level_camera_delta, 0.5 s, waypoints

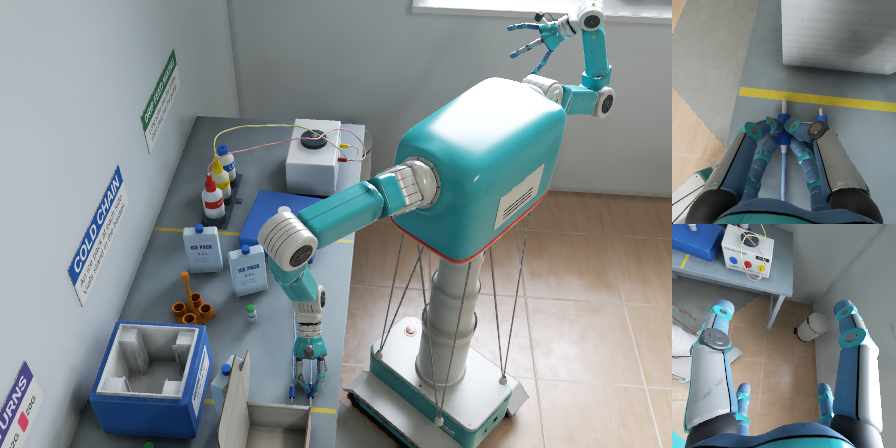R 543 1075 1802, -71 67 23, 53 29 80, 126, tips 0 -73 123, 72 0 123, 0 72 123, -72 0 123. L -56 1468 927, 2 76 -65, -70 -45 -56, 14, tips 0 10 124, 10 0 124, 0 -17 122, -18 0 122. Base. Camera 1485, 0 70 71, 100 0 0

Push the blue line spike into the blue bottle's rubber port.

R499499499500500500500r500500500 L500495500500500500486t500477484i470500475m500529482r528500483
